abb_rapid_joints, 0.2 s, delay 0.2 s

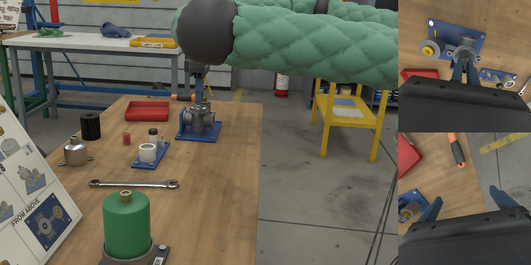R joints 99 56 -95 96 -85 92 -140, 822 -379 162, 0 0 -100, 0 -100 0, 110. L joints 99 25 -98 101 97 -84 -96, 743 -38 126, -1 1 -100, -14 99 1, 11. Torso joints 564. Camera 399 1098 467, 27 -89 -36, -95 -30 2
T_ROB_R: MoveAbsJ [98.6,55.5,-94.8,95.6,-85.4,91.5,-140.0], vmax, fine, tool0;
T_ROB_R: g_MoveTo 110.0;
T_ROB_L: MoveAbsJ [99.2,24.7,-98.4,101.0,97.1,-84.2,-96.4], vmax, fine, tool0;
T_ROB_L: g_MoveTo 10.9;
Set_torso [563.8];

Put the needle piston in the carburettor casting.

T_ROB_L: MoveAbsJ [99.2,24.6,-98.4,100.9,97.1,-84.3,-96.5], vmax, fine, tool0;
T_ROB_L: g_MoveTo 44.9;
